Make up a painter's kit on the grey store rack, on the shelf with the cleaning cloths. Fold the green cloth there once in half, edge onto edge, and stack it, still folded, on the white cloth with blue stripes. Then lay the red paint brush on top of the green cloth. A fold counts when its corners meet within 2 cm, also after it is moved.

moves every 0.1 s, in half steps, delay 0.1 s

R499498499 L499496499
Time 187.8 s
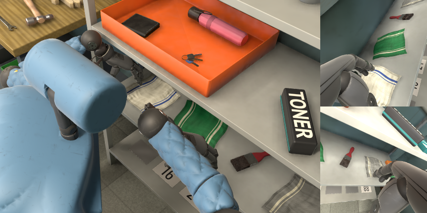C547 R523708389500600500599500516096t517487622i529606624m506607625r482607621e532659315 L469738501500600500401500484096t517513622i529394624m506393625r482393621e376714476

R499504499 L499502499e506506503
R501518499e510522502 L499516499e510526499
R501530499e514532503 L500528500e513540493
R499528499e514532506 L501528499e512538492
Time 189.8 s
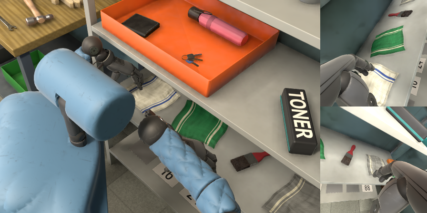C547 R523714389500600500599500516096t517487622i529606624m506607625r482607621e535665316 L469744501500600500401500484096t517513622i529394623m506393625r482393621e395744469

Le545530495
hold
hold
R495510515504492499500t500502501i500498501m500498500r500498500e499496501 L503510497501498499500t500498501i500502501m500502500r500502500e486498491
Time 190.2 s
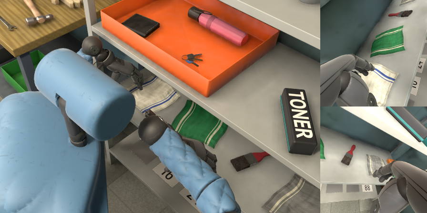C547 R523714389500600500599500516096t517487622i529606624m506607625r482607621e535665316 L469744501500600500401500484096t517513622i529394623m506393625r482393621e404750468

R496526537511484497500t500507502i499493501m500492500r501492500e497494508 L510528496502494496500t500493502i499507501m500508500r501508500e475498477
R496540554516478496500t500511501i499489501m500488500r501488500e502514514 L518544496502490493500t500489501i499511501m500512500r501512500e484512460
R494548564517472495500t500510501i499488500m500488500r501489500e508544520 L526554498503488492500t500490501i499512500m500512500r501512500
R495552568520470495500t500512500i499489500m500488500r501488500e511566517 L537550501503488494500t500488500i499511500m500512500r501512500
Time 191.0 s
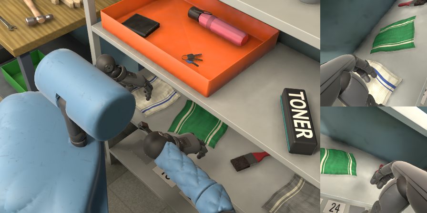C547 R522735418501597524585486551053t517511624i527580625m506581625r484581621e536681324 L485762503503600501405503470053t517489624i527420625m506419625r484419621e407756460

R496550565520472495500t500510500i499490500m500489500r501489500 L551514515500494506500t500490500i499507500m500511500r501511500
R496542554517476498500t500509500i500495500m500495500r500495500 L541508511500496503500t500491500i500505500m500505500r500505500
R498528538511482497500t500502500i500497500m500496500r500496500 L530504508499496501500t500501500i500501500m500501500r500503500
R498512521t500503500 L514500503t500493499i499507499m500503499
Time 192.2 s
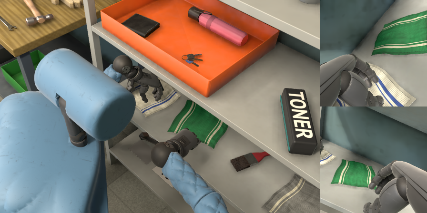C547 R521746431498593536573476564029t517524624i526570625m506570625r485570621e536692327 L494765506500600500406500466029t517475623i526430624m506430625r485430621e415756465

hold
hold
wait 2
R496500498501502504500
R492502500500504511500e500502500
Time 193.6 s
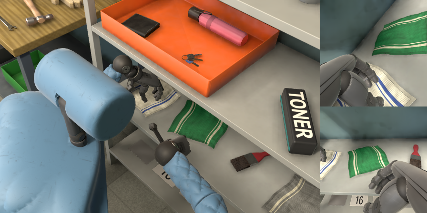C547 R509750433457579544586521547030t517524624i526570625m506570625r485570621e535694328 L494765506500600500406500466030t517477623i526430625m506430625r485430621e415756466

R459498512502536572500e497512500
R462492512499538578500e497512500
R464488515499542583500e499514501
R471482519496548586500e499514501
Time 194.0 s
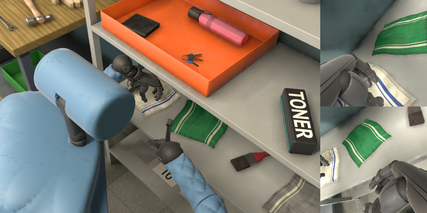C547 R499749436435545561570568524030t517524624i526570625m506570625r485570621e535697328 L494765506500600500406500466030t517477623i526430625m506430625r485430621e415756466

R478476521492552590500e497514503
R485472525491554595500e496516501
R495472527491556597500e496518501
R505472526488556600500e497518500
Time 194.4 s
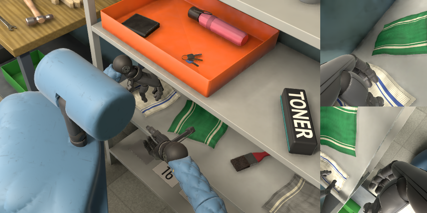C547 R496743443448505585512599501030t517524624i526570625m506570625r485570621e534700328 L494765506500600500406500466030t517477623i526430625m506430625r485430621e415756466

R515474524486556602500e497518500
R525476526485558603500e494520500
R532480525482558603500e494524500
R538486522482556603500e494524500
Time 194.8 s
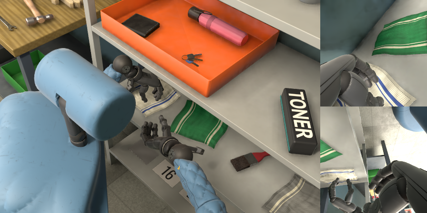C547 R502737450494492599437578502030t517524624i526570625m506570625r485570621e534702329 L494765506500600500406500466030t517477623i526430625m506430625r485430621e415756466

R542494518483554604500e494524500
R545498515485552603500
R548504513486552599500
R548510507486550596500
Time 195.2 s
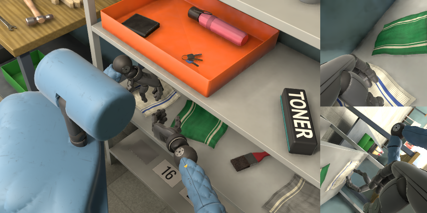C547 R514738454533517593406512531030t517524624i526570625m506570625r485570621e533706329 L494765506500600500406500466030t517477623i526430625m506430625r485430621e415756466

R545514504488548592500
R545518501489546587500
R541520500492544582500
R538522497492542576500
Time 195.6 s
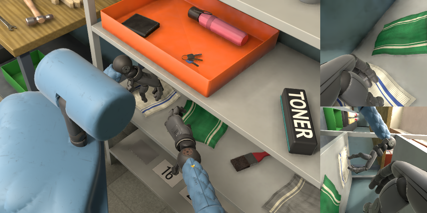C547 R525743454540553575435458564030t517524624i526570625m506570625r485570621e532709329 L494765506500600500406500466030t517477623i526430625m506430625r485430621e415756466

R533522494494538569500
R528522492496536562500e494512500
R527522491496532556500e496508501
R521518493497528549500e497508503
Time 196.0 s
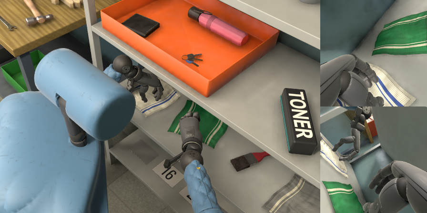C547 R532750453526574562485440578030t517524624i526570625m506570625r485570621e531712329 L494765506500600500406500466030t517477623i526430625m506430625r485430621e415756466

R517516492499524540500e497510503
R513514493499520531500
R510510493498516524500
R506506494497510517500
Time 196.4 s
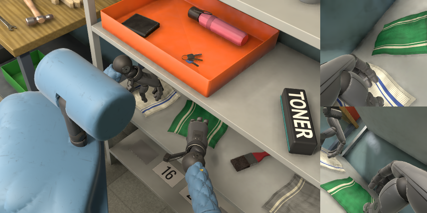C547 R536754452514581557517441579030t517524624i526570625m506570625r485570621e530714329 L494765506500600500406500466030t517477623i526430625m506430625r485430621e415756466

R502502496500506508500
hold
R499498499500500500500
hold
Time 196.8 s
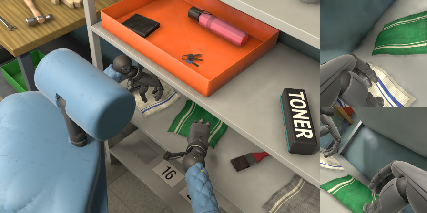C547 R536755451511582557523443578030t517524624i526570625m506570625r485570621e530714329 L494765506500600500406500466030t517477623i526430625m506430625r485430621e415756466

R499496499
R503498500500502500500 L499498499t500503500i500497500m500497500r500497500
R521508510499508499500 L500504497t500507500i501493500m500493500r499493500
R540518522497514497500e481522532 L501512499
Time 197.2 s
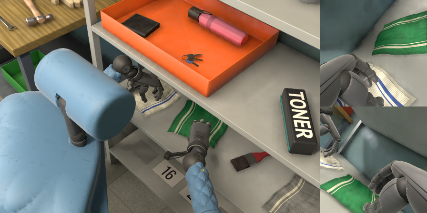C547 R537756452511582556524443578030t517524624i526570625m506570625r485570621e530714329 L494765506500600500406500466033t517478623i526429625m506428625r485428621e415756466

R559526530496518496500e469534546 L504516499
R566532534494522494500e465530556 L504516499503498500500
R552532528496518496500e468520553 L504516499
R532528519497510497500e471516542 L503516497
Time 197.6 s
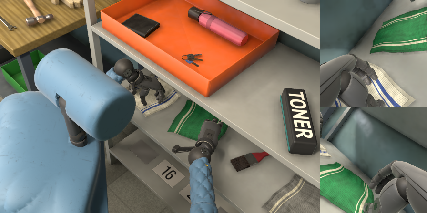C547 R550763459521584551534445577030t517524624i526570625m506570625r485570621e524719338 L495769506500600501406500465044t517483623i526423625m506423625r485423621e415757464

R515528513e472516532 L501514499
R505528509500502500500 L501512499
R501516504 L501506499
L500500497
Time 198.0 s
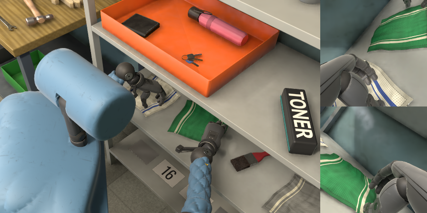C547 R554770462523584549536446576029t517524624i526570625m506570625r485570621e519723346 L496773506500600501406500465044t517483623i526424624m506423625r485423621e415757462

Rt500499500
hold
R499498496t500498500 L500500494499498501500
R499500484500502500500 L506500478499496501500
R496502470499506501500t499497500 L512500458500496500500e513514473
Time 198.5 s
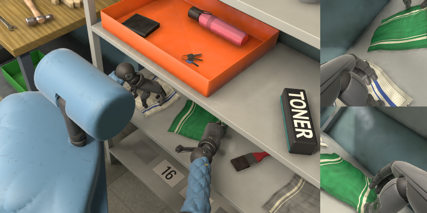C547 R554770462523584549536446576028t517525623i526570625m506570625r485570621e518723346 L496773506500600501407500464044t517484623i526424624m506423624r485423621e415758462

R494500459496508501500 L517500445500496500500i500499500m500499500
R494500453496508501500t499495501 L518500441499494501500
R494500450496510501500 L518500441499492501500
R493500449496510501500t499495501 L518500441500494500500i500499501
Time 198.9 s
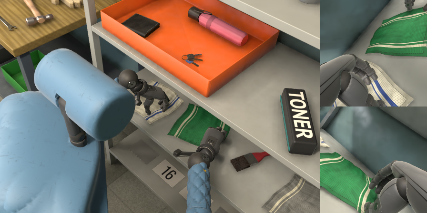C547 R553770454525585546540448575028t517526623i526570625m506570625r485570621e521726338 L500773495500600501408500461044t517484623i526423624m506423624r485423621e418760455

R493500449496508504500t499494501e512502458 L518500441500494500500e502504487
R494502450496508504500e512500461 L518500441499494501500t500500501e500502494
R494502450494510503500t499494501e508504462 L518502441499494501500e506504492
R491502450494510503500t500494501e505506462 L518502441497494500500e506502500
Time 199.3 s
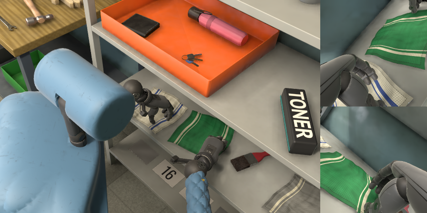C547 R552770443526587542547451574029t517525623i526570625m506570625r485570621e524727328 L505772483500600501410501456045t517484623i526422625m506423624r485423621e418762451

R494502453496508501500t500493501e505504465 L517502445499494501500e507502499
R495502460496506501500e505504470 L513502452500496500500t501500499e513506485
R496504476499504501500e502504484 L508502470500498500500e510506485
Rt499493500e499502496 Li500501499
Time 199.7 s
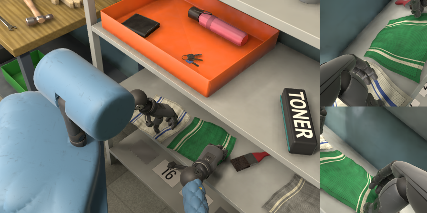C547 R550770433527589537552454572029t517524624i526570625m506570625r485570621e525728320 L508772472500600501412501452044t516483624i526422625m506423624r485423621e420762450

hold
hold
Rt498493501 Lt500500501
R500498497497500500500t498489501i500504500m500504500r500504500 L499498499
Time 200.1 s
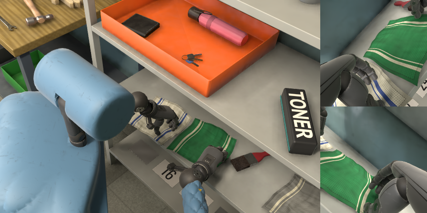C547 R550770433527589537552454572029t517524623i526570625m506570625r485570621e525728319 L509773471500600501412501452044t517483623i526423624m506423624r485423621e420763449

R507482504491496505500t498484501i501507500m500507500r499507500 L503484497499496501500t500501501
R514468512486492508500t499484500 L510470496500492500500
R518472519478490512500t500492500 L527470494501488499500e553506513
R521486522473486515500t501503500 L545480493500484500500e564502527
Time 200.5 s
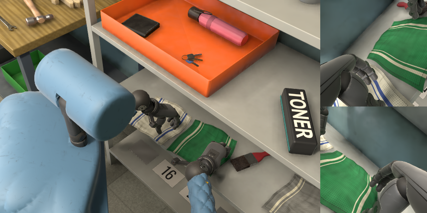C547 R552767434522593530552463577050t516510624i526576625m506577625r485576621e528721322 L511769470500600501414500449045t517484624i526423624m506423624r485423621e424763449

R529496525471486516500t501507500e508436564 L560490490500482500500e576500519
R533498526471486516500t501507500e488464572 L564494489500480500500e578502498
R526502525474486516500e477482577 L554500490500482500500e564500489
R522500523477488514500e468488580 L540504492501486499500e541496500
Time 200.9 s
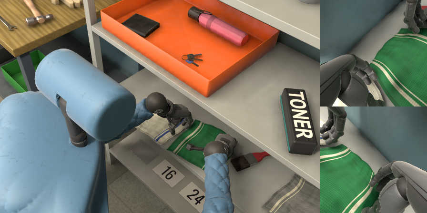C547 R559767439507599510546487588045t517515624i526577625m506577625r485577621e530707335 L524768468500600500423500437045t517484624i526423624m506423624r485423621e439764452

R514508517484490510500e467498570 L524510494e517496512
R508516512491494505500 L513516496e501496516
R507524504 L506520497499500499500e493500507
R503526500 L501520499
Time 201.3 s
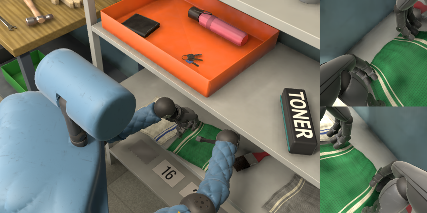C547 R562770443500600500541500591044t517516624i526577625m506577625r485577621e524706350 L529771467500600501425501433045t517484624i526423624m506423624r485423621e444763454

R500516497 L500510497
L499506499
Lt501499499
L499506499
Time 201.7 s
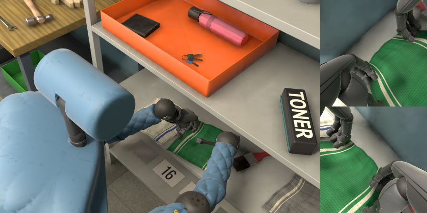C547 R563772443500600500541500591044t517516624i526577625m506577624r485577621e522708352 L530772467500600500426500433045t516485624i526423624m506423624r485423621e443763453

R497500497 L499504499
R497490497 L497492497t502498500
R499478496t500501500 L499478496m500500501
R496474493 L502474490t501499501
R492482488 L502484484t499500500
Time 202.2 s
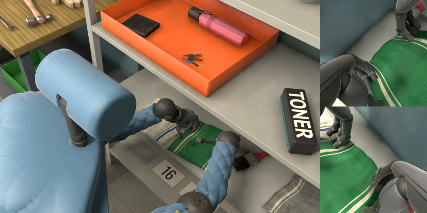C547 R563770443501600500541500591044t517516624i526577625m506577624r485577621e524706350 L530770467500600500426500433043t518483623i526423624m506423625r485423621e445763453

R493500493 L500500489t499501500
R497512497 L500512494
R497516497 L499518499
R497514497 L499514499
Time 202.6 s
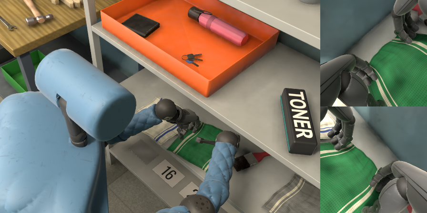C547 R562771442501600500541500591044t517517624i526577625m506577624r485577621e524707349 L530771465500600500426500433044t517483623i526423624m506423625r485423621e445763452

L499506499
R497504497
hold
Lm500499500
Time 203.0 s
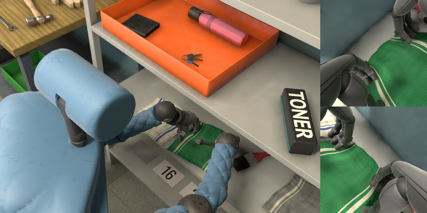C547 R562772442501600500541500591044t517516624i526577625m506577624r485577621e523708350 L530773465501600501426501433044t517484623i526423624m506423625r485423621e444764452

Rt500503500i500497500m500497500r500497500 Lt500497501i500502501m500503500r500503500
Rt500505500i500495500m500495500r500495500 Lt500495500i500504500m500505500r500505500
Rr500495500 Li500504500
Rt500505500i500495500m500495500r500495500 Lt501495500i499505500m500505500r500505500
Rt501505500i500495500m500495500r500495500 Lt501495500i500504500m500505500r500505500
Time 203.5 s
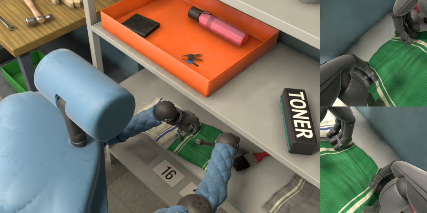C547 R562772442500600500541500591038t516518624i526573625m506573624r485573621e523708350 L530773465500600500426501433039t516482624i526426624m506427625r485427621e444764452

Rm500495500r500494500 Li500504500m500505500r500505500
Rt501505500i500495500m500495500r500494500 Lt500495500i500505500m500505500r500505500
Rt500505500i500495500m500495500r500494500 Lt500495500i500505500m500505500r500505500
Rt500505500i500495500m500495500r500494500 Lt500494500i500505500m500505500r500505500
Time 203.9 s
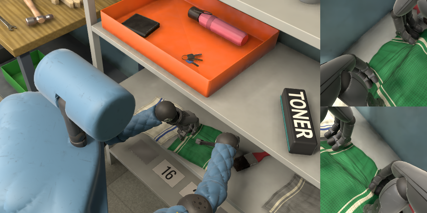C547 R562772442500600500541500591030t516522624i525568625m506567624r486566621e523708350 L530772465500600500425500433032t516480624i526431625m506433625r486433621e444764452

Rt500505500i500495500m500495500r501494500 Lt501494500i500505500m500505500r500505500
Rt501506500i500495500m500495500r501494500 Lt501493500i500505500m500505500r500505500
R499504496t501506500i500495500m500495500r501494500 Lt501493500i500505500m500505500r500505500
Rt501506500i499495500m500495500r501494500 Lt500493500i499505500m500505500r500505500
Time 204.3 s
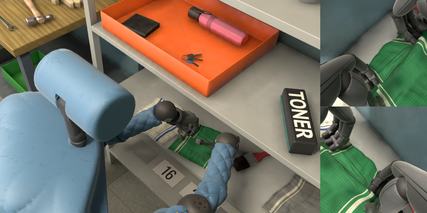C547 R562772442500600500541500591019t516526624i525563625m506561625r486559621e523708350 L530772465500600500425500433022t516476624i525437625m506439625r486439621e444764452

Rt500506500i499494500m500495500r501494500 Lt500492499i499505500m500505500r500505500
Rt500506500i499494500m500495500r501494500 Lt500491499i499506500m500505500r500506500
Rt500506500i499494500m500495500r501494499 Lt501492499i499506500m500505500r500506500
Rt500506500i499494500m500495500 Lt501494500i499506500m500505500r501506500
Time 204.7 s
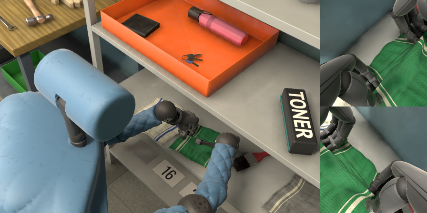C547 R562772442500600500541500591007t516533624i524556625m506555625r487552622e523708350 L530772465500600500426500433009t516470624i524443625m506445625r487445621e444764452

Rt500506500i499493499m500495500 Lt500495500i499506499m500505500r501506500
Rt500506500m500495500r500499500 Lt500495500i499507499m500505500
Rt501503499i500497499m500499499 Lt500494500
Rt502516494i499489496m500494497 L497506500t500497499i500502499m500501499
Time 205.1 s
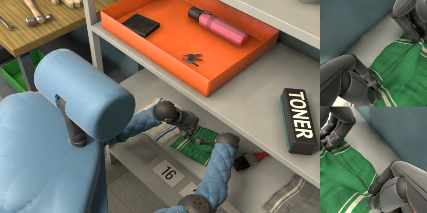C547 R562772443501600500541499591000t516537625i524552625m506551626r487548621e523708350 L531772465501600500426501433000t517465624i524449625m506450625r487452621e444764452

Rt504529487i499482492m500490495 Lt501484495i499509497m500505498
Rt505538481i498477489m500487494 Lt503471488i499517493m500509495
R499504496 Lt505463482i498522490m500512494
R499502496 L497504500
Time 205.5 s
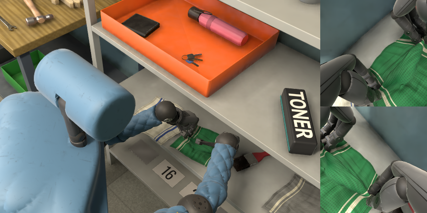C547 R562772442501600500541500591000t516538624i524550625m506549625r487548621e523708350 L531772465501600500425501433000t517464624i524449625m506451625r487453621e444764452

R500492494504500499500 L496494498504500499500t505463481i498521489
R500478494510500496500 L496480498507500493500
R499464493516500493500 L494466497512498486500i498522489
R496458493519500491500 L494460497513500485500
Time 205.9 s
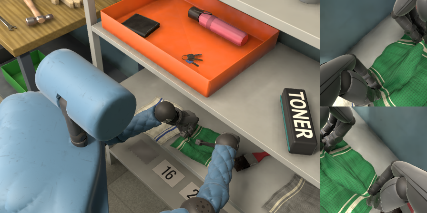C547 R562770442502600505541494591000t516538624i524550625m506549625r487548621e527707344 L531770465504600504426506433000t517462624i524449625m506451625r487453621e443764452

R496464493516500493500 L496464498513500488500
R497474494511500495500e506510478 L496474498509500492500
R500484497e500514489 L497486497504500496500
Re499508499
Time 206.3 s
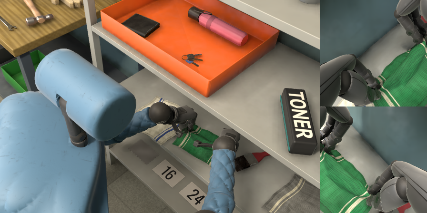C547 R562764442507599515540483590000t516538624i524550625m506549625r487548621e529708339 L530764465512599511427517434000t517463624i524449625m506452625r487453621e441764452

hold
hold
hold
R497490500509498497500 L498490504506502494500
